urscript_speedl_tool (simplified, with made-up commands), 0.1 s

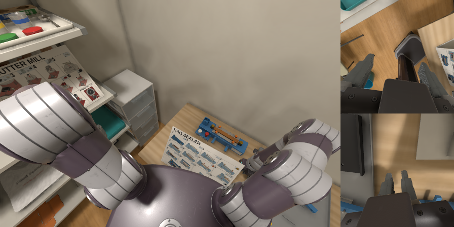R 442 822 180, 0 100 0, -92 0 38, 19. L -349 516 242, 0 100 0, 96 0 27, 94. Base. Camera 907, 0 80 60, 100 0 0

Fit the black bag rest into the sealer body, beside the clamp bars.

right: speedl(in_tool([0.123, -0.214, 0.051, -0.01, 0.01, 0.84]), a=5)
right: rq_move(204)
left: speedl(in_tool([0.000, 0.000, 0.000, 0.00, 0.00, 0.00]), a=5)
left: rq_move(0)
set_base([0.000, 0.000, 0.00])
